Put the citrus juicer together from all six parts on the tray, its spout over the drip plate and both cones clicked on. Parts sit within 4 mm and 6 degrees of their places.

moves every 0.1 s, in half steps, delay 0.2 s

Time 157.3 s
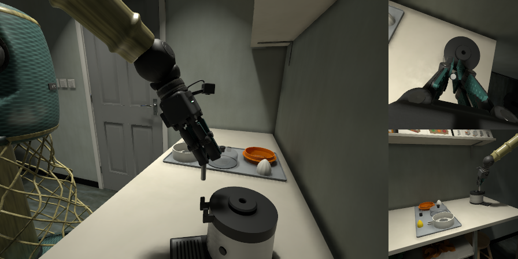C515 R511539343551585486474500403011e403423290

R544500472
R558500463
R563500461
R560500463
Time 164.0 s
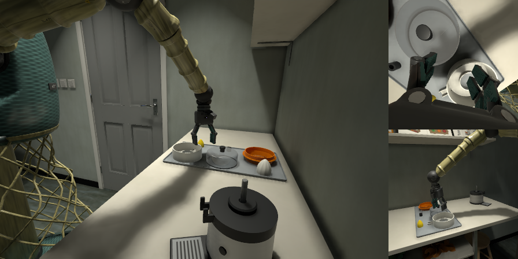C515 R516570452503599486403500474079e457440382

R498498501500500500500
hold
R498500501
R485502500
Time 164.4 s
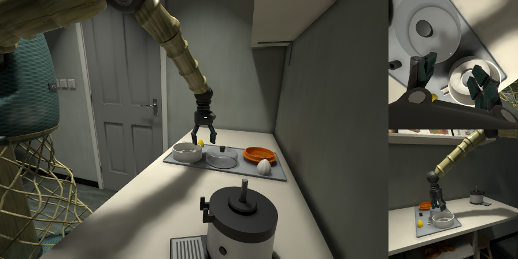C515 R516571453503599486403500475079e457441383

R469502501
R451500505
R435502506
R427508506
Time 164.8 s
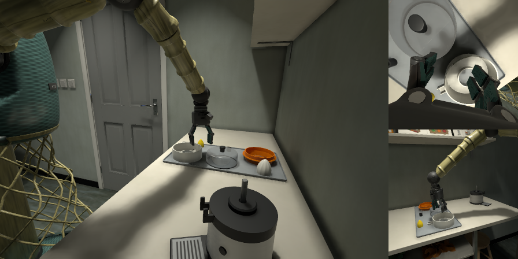C515 R511571454503599486403500475079e456439383

R433516506
R459534504
R484552501
R498556501
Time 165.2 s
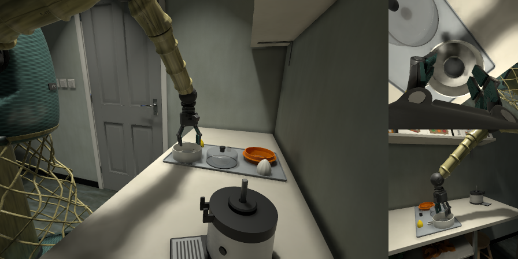C515 R497574455504599486403501475079e455434384

R501546502
R498534501
R498522501
R500512500
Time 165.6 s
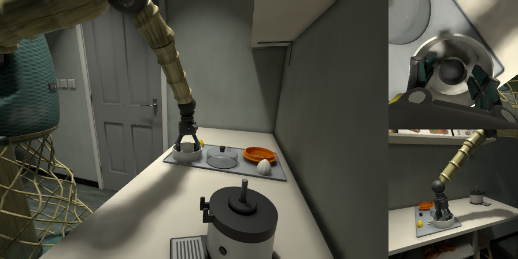C515 R496585455503599486403500475079e457440387

hold
hold
R498498501500500500471
hold
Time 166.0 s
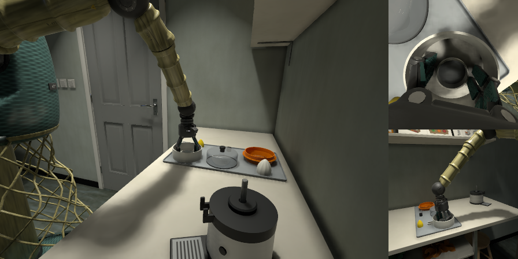C515 R496587455503599486403500475079e457443388

hold
hold
hold
hold
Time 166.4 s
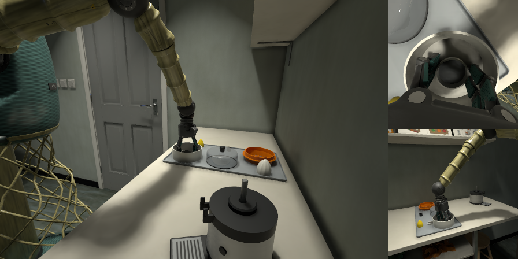C515 R496587455503599486403500475068e457443388

hold
R500500500
hold
R502502499
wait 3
R498482501
R499462496500498500500
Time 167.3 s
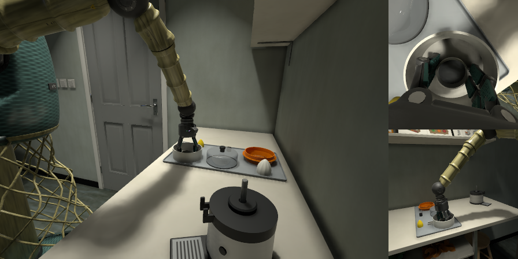C515 R496587455503599486403500475068e457443388

R505438482500490500500
R510428463500480500500
R516434445500472500500
R519450433500466500500
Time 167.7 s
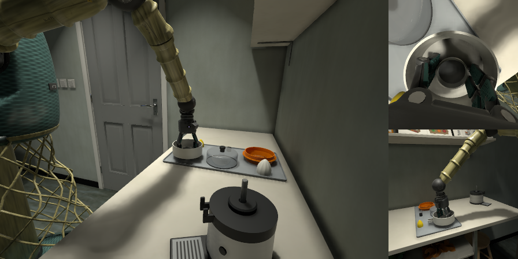C515 R497580453504599486404500472068e456437384

R522458428500464500500
R522458428500464500500
R520456431500464500500
R518456431500464500500
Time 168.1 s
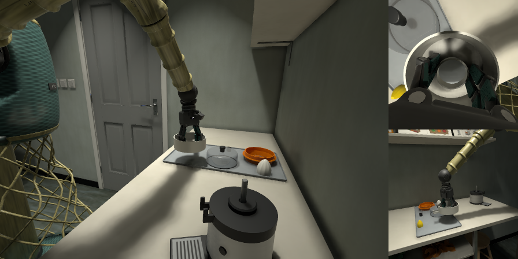C515 R500569441507599488412500452068e452430367

R520458429500464500500
R520458429498464501500
R522456430497464499500
R522456430499462498500
